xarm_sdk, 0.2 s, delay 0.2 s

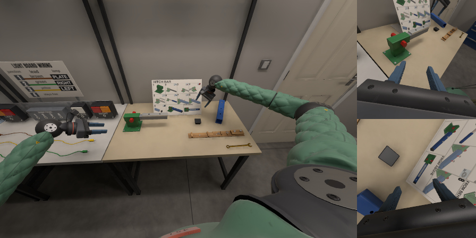R 815 -519 140, 31 21 -93, 81 46 37, 82. L 750 180 181, 23 -82 -53, -96 -27 0, 55. Camera 139 -34 677, 69 -29 -66, -39 -92 0
right.set_servo_cartesian([814.8, -519.5, 140.2, 158.4, -1.6, 120.0])
right.set_gripper_position(634)
left.set_servo_cartesian([750.0, 180.5, 181.2, -179.7, -58.3, -74.9])
left.set_gripper_position(423)

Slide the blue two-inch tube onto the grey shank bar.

right.set_servo_cartesian([801.4, -640.5, 118.6, 174.5, -8.2, 133.5])
left.set_servo_cartesian([750.1, 180.7, 181.3, -179.8, -58.3, -74.9])
